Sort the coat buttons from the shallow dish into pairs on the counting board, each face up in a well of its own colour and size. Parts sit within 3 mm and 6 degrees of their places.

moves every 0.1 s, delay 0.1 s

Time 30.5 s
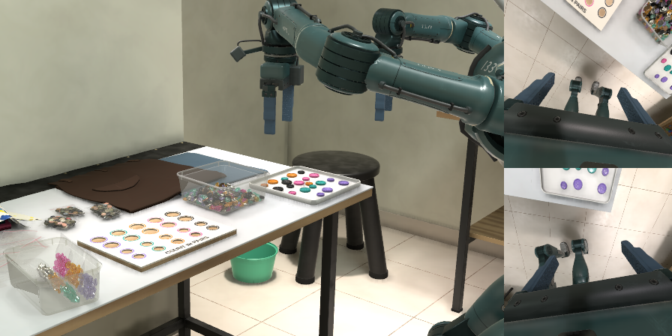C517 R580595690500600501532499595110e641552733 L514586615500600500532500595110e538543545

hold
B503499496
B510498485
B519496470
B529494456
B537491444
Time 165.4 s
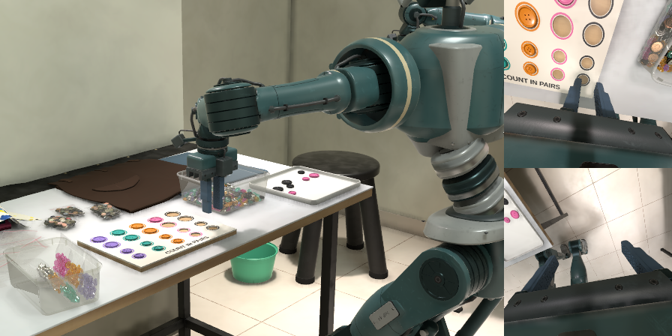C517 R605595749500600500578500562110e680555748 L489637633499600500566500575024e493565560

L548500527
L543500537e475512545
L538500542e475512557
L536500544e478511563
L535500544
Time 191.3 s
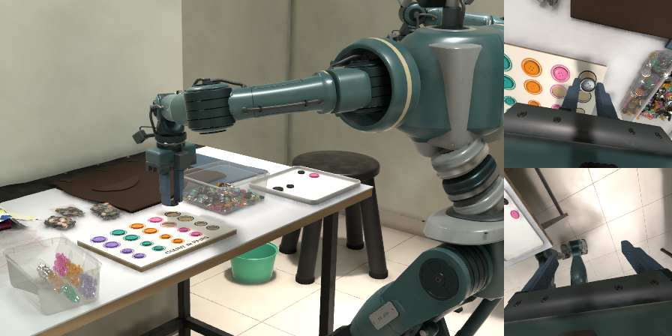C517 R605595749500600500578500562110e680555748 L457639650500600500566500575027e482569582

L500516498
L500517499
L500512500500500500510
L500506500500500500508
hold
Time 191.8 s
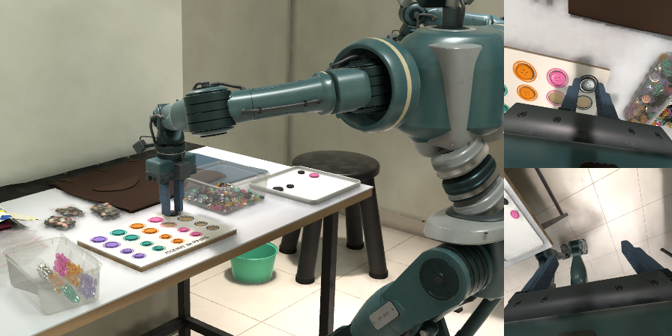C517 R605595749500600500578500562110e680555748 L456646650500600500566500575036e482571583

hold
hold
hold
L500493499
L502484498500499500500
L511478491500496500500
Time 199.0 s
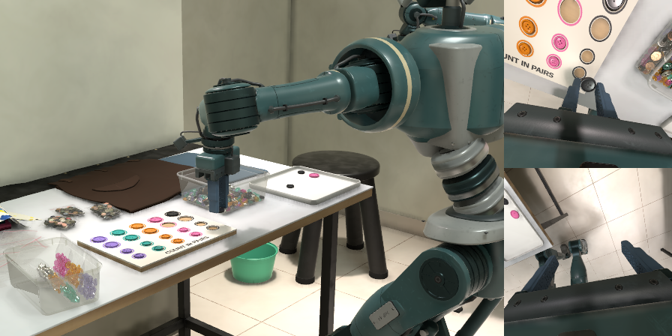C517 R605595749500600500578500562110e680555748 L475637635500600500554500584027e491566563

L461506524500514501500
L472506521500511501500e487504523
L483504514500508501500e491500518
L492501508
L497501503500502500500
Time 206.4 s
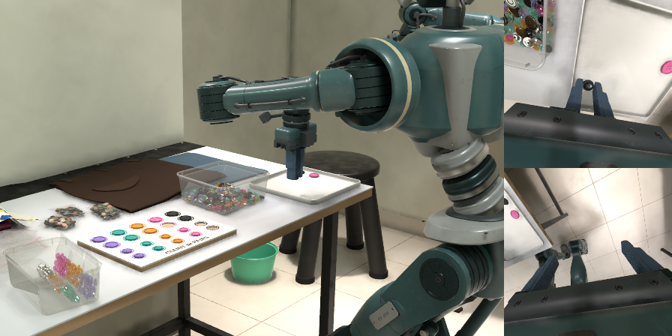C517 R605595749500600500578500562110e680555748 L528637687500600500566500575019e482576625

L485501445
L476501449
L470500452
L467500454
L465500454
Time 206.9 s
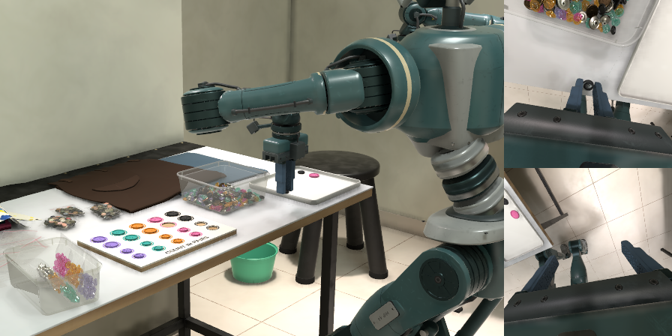C517 R605595749500600500578500562110e680555748 L517636660500600500566500575019e480573592

L465501455
L463500457
L461500460
L455501467
L451502476
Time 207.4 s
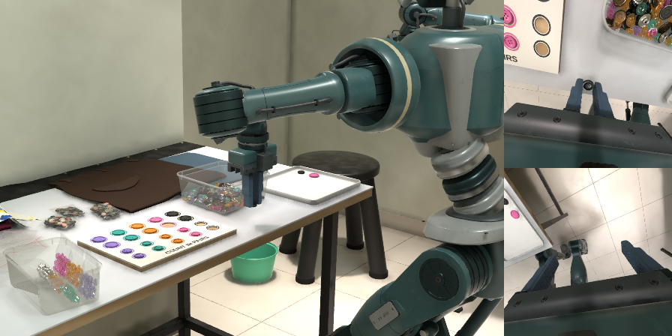C517 R605595749500600500578500562110e680555748 L497637637500600500566500575019e491566563

L451504490
L456506502
L466506508501500501500
L477505508
L489503504
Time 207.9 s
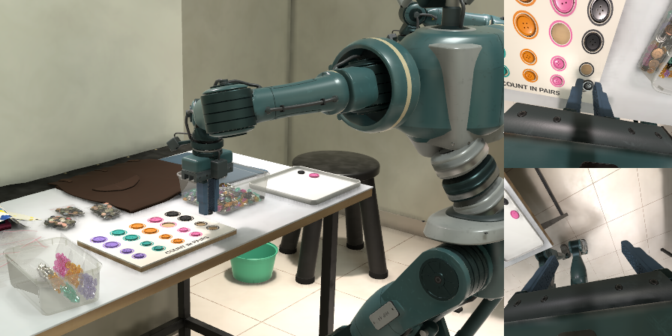C517 R605595749500600500578500562110e680555748 L475639635500600500566500575019e490566564

L497501502
hold
hold
hold
hold
L499508499
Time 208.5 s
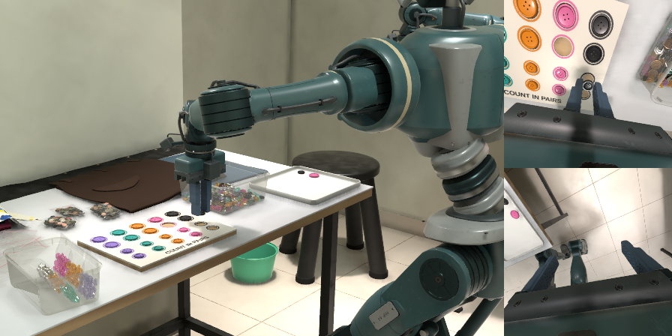C517 R605595749500600500578500562110e680555748 L473640635500600500566500575019e490567564

L499515499
L500516500
L500511500500500500510
L500506500500500500508
hold
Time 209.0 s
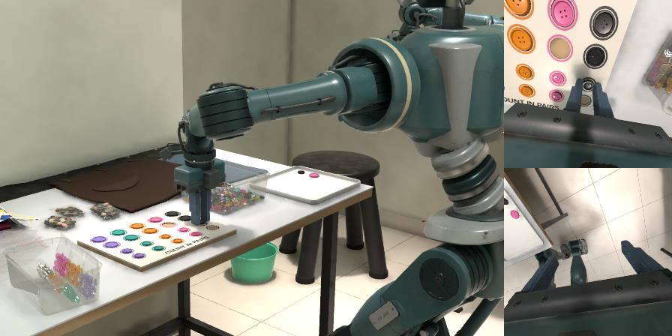C517 R605595749500600500578500562110e680555748 L473646635500600500566500575024e489568565

hold
hold
hold
L500492500
L502484499
L513479495
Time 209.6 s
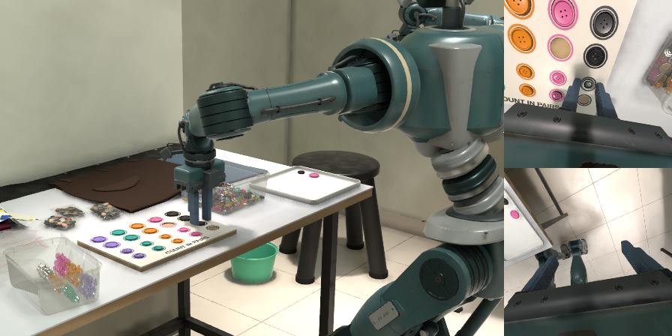C517 R605595749500600500578500562110e680555748 L474642635500600500566500575027e490567565

L527480491500500500496
L541487494
L549495501
L549499514
L546500526e481507530
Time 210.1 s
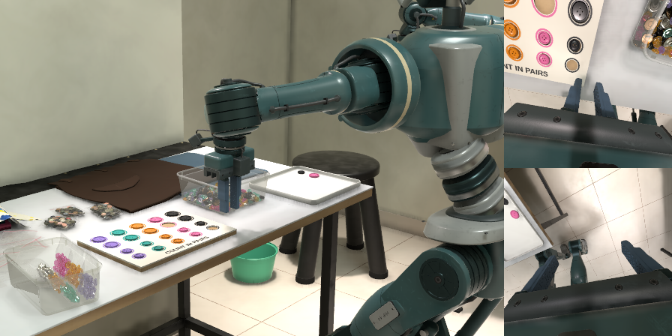C517 R605595748500600500578500562110e680555748 L494637635499600500566500575023e491566562

L541501535499500499500
L537500540
L536501542
L534500543
L533500544e490511565
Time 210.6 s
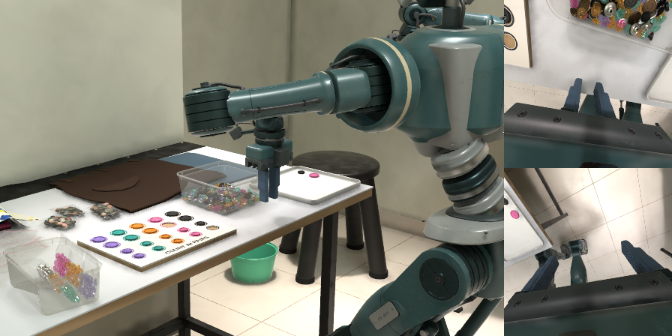C517 R605595749500600500578500562110e680555748 L514637656500600500566500575023e480573590

L532500545e495508565
L529500546
L525500548
L519500551
L514500553
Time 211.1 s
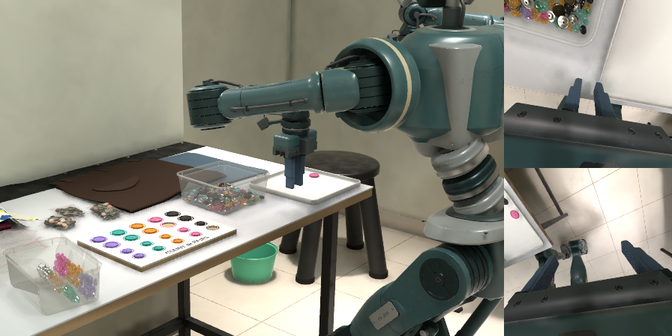C517 R605595749500600500578500562110e680555748 L528637681500600499566500575023e481577623

L509500554
L506500555
L505500555e521498543
L505500555e523496541
L504503555
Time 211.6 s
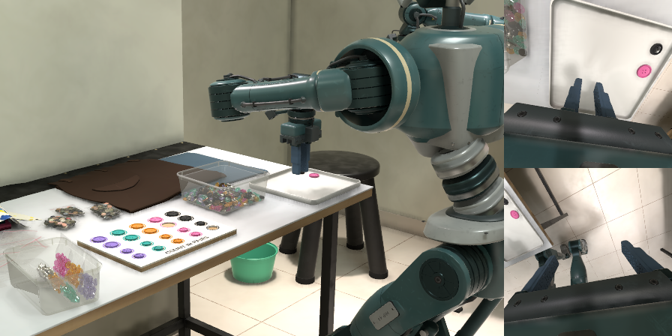C517 R605595749500600500578500562110e680555748 L533637710500600499566500575023e492577648

L504505554
L504508551
L503508545
L502507534
L500505523
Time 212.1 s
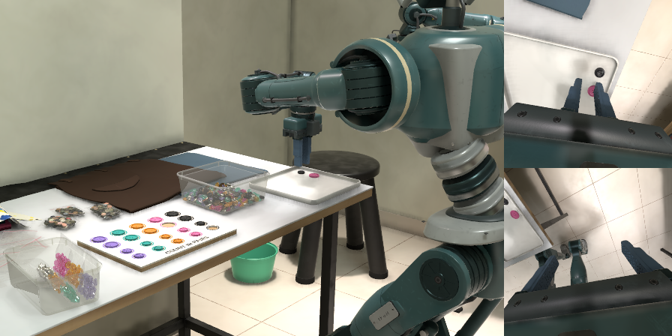C517 R605595749500600500578500562110e679555748 L535641735500600499566501575023e509578665

L499503512
hold
hold
hold
L499508500
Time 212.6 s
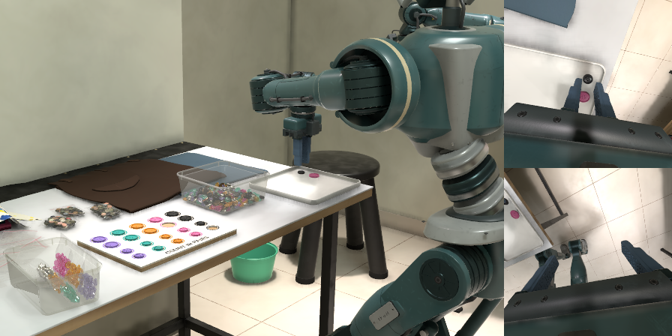C517 R605595749500600500578500562110e680555748 L535641738500600500566500575023e511579667

L500515501
L500516501
L500512500
hold
hold
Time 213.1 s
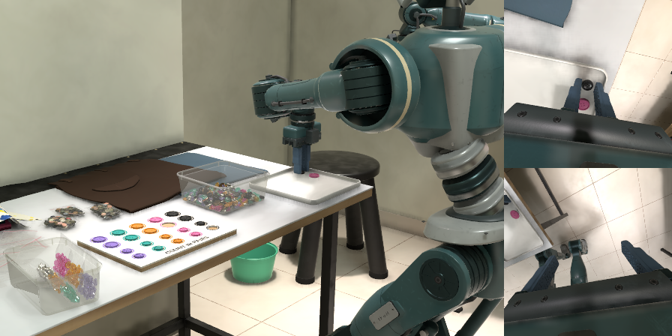C517 R605595749500600500578500562110e680555748 L535648738500600500566500575023e513582667

L500500500
L500500500500500500496
hold
L500500500500500500496
hold
L500500500500500500496
hold
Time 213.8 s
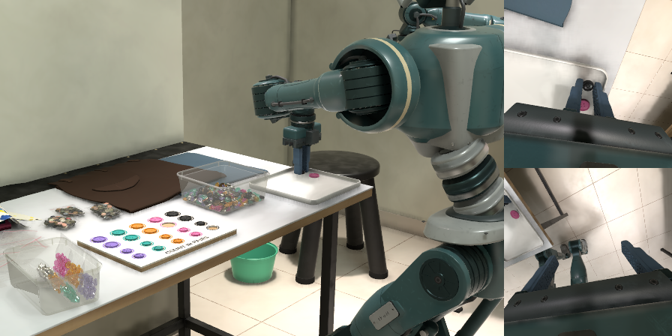C517 R605595749500600500578500562110e680555748 L535648738500600500566500575019e513582667

L500500500500500500505
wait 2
L500492500
L499484497
L498477485e481486489
L497477471
L496483456
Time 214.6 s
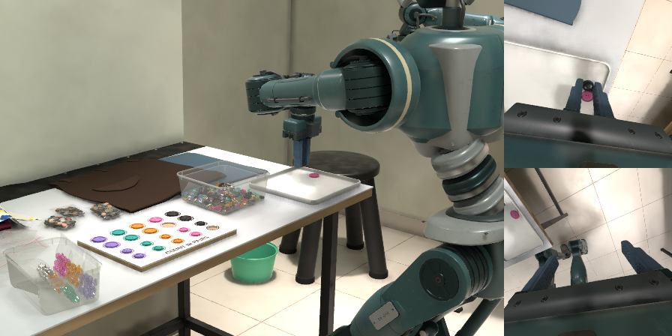C517 R605595749500600500578500562110e680555748 L534639732500600500566500575019e505577663

L495492447
L494498443
L494500442
L494500442
L494501442e477497457
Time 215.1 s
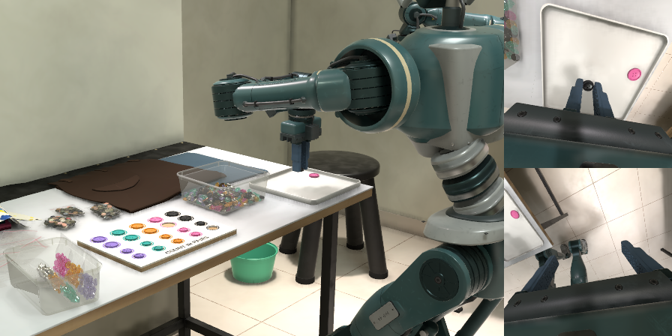C517 R605595749500600500578500562110e680555748 L531637703500600501566499575019e488578641

L493501442
L492500442
L487500444
L481501446
L475501449
